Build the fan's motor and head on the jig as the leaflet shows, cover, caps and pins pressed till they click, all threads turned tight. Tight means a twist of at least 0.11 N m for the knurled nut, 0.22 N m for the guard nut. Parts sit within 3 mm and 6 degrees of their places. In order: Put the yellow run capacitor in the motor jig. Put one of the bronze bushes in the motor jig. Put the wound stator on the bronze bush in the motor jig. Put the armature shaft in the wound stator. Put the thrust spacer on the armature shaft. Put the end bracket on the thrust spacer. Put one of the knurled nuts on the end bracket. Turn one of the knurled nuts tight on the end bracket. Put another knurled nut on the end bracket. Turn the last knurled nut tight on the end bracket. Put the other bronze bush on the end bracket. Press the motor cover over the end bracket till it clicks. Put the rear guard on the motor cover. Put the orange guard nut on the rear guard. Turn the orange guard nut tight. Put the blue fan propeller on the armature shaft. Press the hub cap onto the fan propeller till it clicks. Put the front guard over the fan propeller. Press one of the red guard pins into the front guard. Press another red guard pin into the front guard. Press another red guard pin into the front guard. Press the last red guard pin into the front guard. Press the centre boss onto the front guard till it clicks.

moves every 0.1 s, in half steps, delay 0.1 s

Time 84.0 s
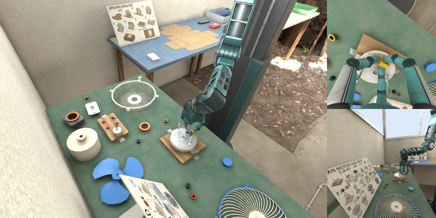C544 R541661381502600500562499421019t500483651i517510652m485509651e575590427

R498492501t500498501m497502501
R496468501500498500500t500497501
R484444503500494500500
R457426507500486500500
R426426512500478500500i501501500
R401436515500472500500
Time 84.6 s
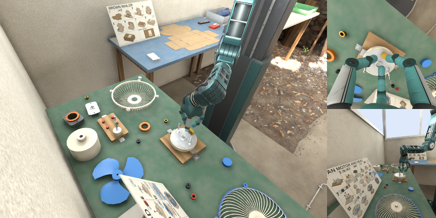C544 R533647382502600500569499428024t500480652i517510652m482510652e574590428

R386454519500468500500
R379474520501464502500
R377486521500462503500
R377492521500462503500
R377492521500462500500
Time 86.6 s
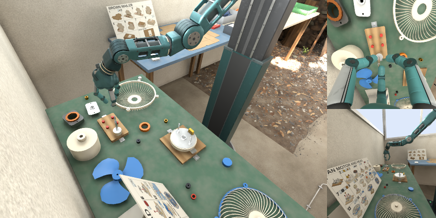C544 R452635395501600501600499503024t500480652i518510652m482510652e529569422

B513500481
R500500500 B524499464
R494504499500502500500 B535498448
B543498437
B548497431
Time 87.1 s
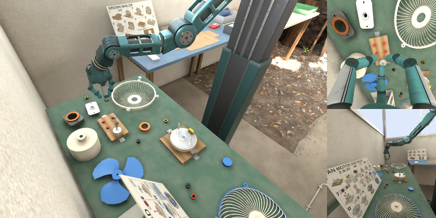C544 R438634406501600501600500491024t500480652i518510652m482510652e514570423

R496502501 B550497426
B550497426
B547497431
B541497439
B533498451
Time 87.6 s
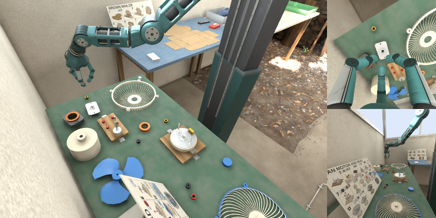C544 R406635438501600501593499464024t500480652i518510652m482510652e488569432

B524499466
R503498497 B513499483
hold
R507496496
R506496498
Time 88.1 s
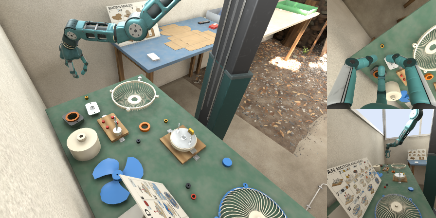C544 R399635446502600501591499458024t500480652i518510652m482510652e481569435

hold
hold
B500500500
R500504500
R503514500e500514500
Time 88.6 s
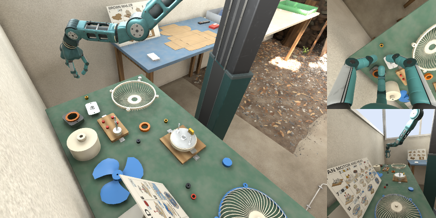C544 R400635445501600501591499458024t500480652i518510652m482510652e481569435

R503528500e500532500
R500544500e500544500
R497554500e497544500
R497556500e497542500
R500548500e500544500
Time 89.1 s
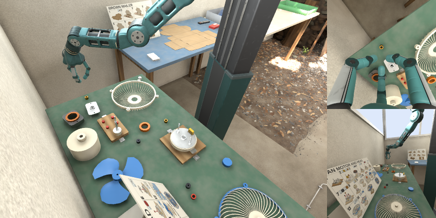C544 R400645445501600501591499458024t500480652i518510652m482510652e481579435

R503542500e500544500
R503540500e500542500
R500540500e500542500
R499542498e500542500
R500542500e500542500
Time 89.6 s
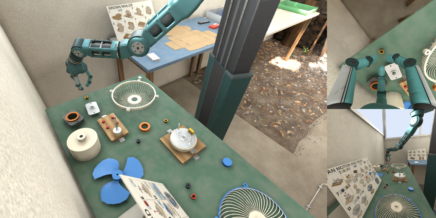C544 R400656445501600501591499458024t500480652i518510652m482510652e481590435

R500540500e500540500
R500538500e500542500
R500532500e500544500
R500518500e503536500
R500506500
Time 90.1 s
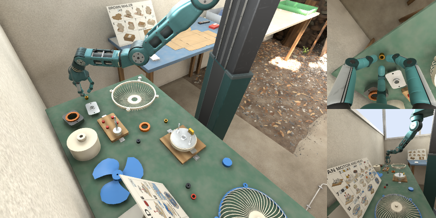C544 R400666445501600501591499458024t500480652i518510652m482510652e481601435

hold
hold
R503508497498498501500t500494500i505503500m495503500
R505514496t500490500i509505500m491505500
R506512498500498503500
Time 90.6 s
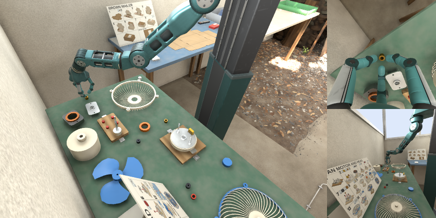C544 R401667445501600500591499459029t500477652i520512652m480511652e482602435

hold
Rt500498500
hold
hold
R499514498t500503500i498499500m502499500
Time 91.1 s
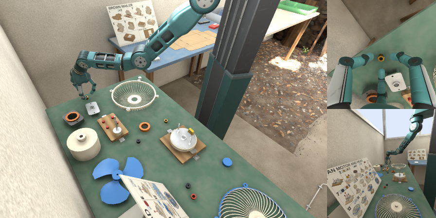C544 R401668445500600500591500459045t500469652i527516652m474515652e483603435

R499524498t500505500i496498500m504498500
R500526497499500498500
R502518499t500505500i496498500m504498500
R500508500t500505500i496498500m504498500
Rt500505500i496498500m504498500
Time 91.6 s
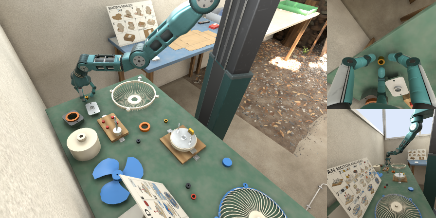C544 R401673444500600500591500459033t500476652i522513652m478513652e481601435

Rt500505500i496498500m504498500
R500500500t500505500i496498500m504498500
Rt500505500i496498500m504498500
Rt500505500i496498500m504498500
Rt500505500i496498500m504498500
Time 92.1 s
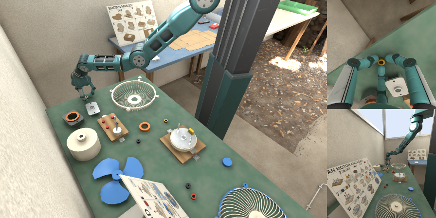C544 R401673445500600500591500459020t500484652i517510652m484509652e481601435

Rt500505500i496498500m504498500
Rt500505500i496498500m504498500
Rt500501499i498499499m501499499
Rt500504498i494496497m506497497
Rt500507496i489494494m510494494
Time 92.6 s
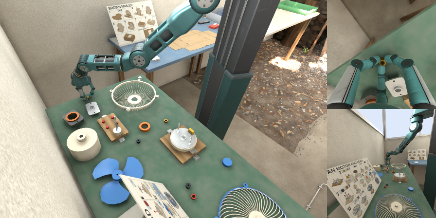C544 R401673445500600500591500459014t500487653i515508653m486508652e481601435

Rt500510495i487493493m512493493
Rt500509495
Rm511494494
hold
hold
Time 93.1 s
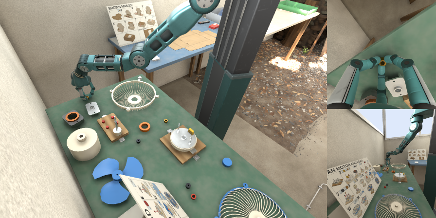C544 R401673445500600500591500459012t500488652i514508652m487507651e481601435

R500496500
R503490497
R511478485500498500500
R526466468500496500500
R545454444500494500500
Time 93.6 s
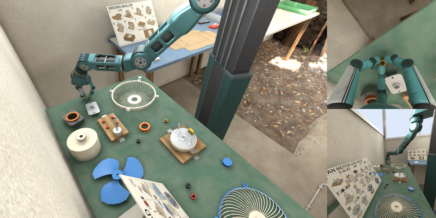C544 R403669442500600500592500460012t500488652i514508652m487507651e485605434

R562446425502492499500
R573442413502490499500
R578444412500488500500
R583450413499486498500
R589454416499486498500
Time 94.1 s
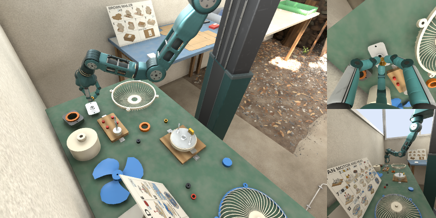C544 R424653419499600500596501470012t500488652i514508652m487507651e502615426

R594458419500484497500
R598462424500484497500
R601464424500482497500
R602466426499482498500i487493493m511495495
R605470429499480498500
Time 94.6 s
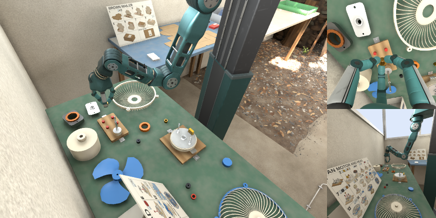C544 R450644399499600500599501485012t500488652i514508652m487507652e517620422

R606474433499480498500
R611480436500478497500
R615486441500474497500
R619492446500472497500
R621496452499470498500
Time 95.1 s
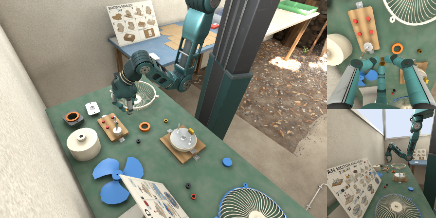C544 R479639385499600500600501507012t500488652i514508652m487507652e530623423

R622500456499470498500t500507496i487492492m511495494
R622504459500468497500m511495494
R623508460500466497500m511495494
R627510465500464497500i488493493m511495495
R628512472499462498500m511495495
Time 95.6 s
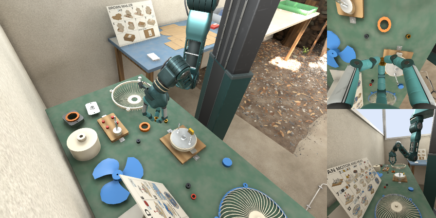C544 R508640376499600501594501533012t500488651i514508652m487507652e539624431

R624520477499462498500m511495495
R608544486500464497500m511495495
R588566490500470497500m511495494
R553572495500482497500m511495494
R523562496m511495494
